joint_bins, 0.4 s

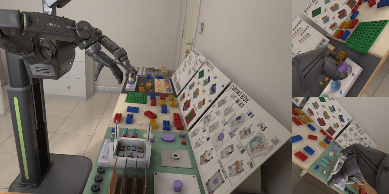R joints 18 116 -5 136 90 -55 49, 397 -313 245, 0 0 -100, 100 0 0, 81, tips 13 -10 103, 18 89 104, 3 90 105, -11 90 102, -24 88 86. L joints 103 80 -122 126 56 -43 43, 451 281 55, 0 0 -100, -95 31 0, 19, tips 13 -17 104, 13 -60 106, 6 -38 53, -8 -35 47, -18 -35 43. Torso joints 636. Base. Camera 545 -1159 515, 1 93 -36, 100 2 8

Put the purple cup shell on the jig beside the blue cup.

128 128 128 128 128 128 128 255 128 128 128 128 128 128 128 128 128 128 128 128 128 128 128 119 125 127 125 116 135 136 12 128 128 128 128 128 128 128 128 128 128 128 128 128 128 128 128 128 128 128
